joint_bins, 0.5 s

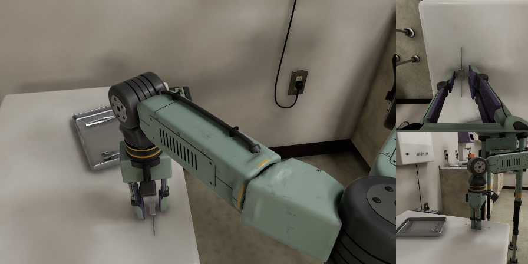R joints -51 99 91 110 -98 -86 32, 696 -35 718, 0 0 -100, 100 -1 0, 30. Torso joints 508. Camera 683 414 1277, -13 -75 -65, -99 16 1

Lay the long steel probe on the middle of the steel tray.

128 128 128 128 128 128 128 0 128
